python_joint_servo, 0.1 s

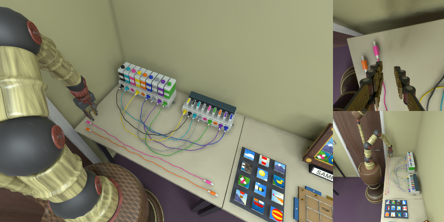R joints -45 12 38 101 6 25 -41, 378 371 906, 2 8 -100, 99 -16 1, 24. Torso joints 264. Base. Camera 60 -253 1708, 54 25 -80, 44 -90 2
arm.servo_j([-0.793, 0.208, 0.664, 1.759, 0.107, 0.433, -0.717])
arm.gripper.move(0.024)
torso.move(0.264)
base.move(0.000, 0.000, 0.000)

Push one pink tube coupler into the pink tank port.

arm.servo_j([-0.844, 0.238, 0.675, 1.731, 0.151, 0.428, -0.819])
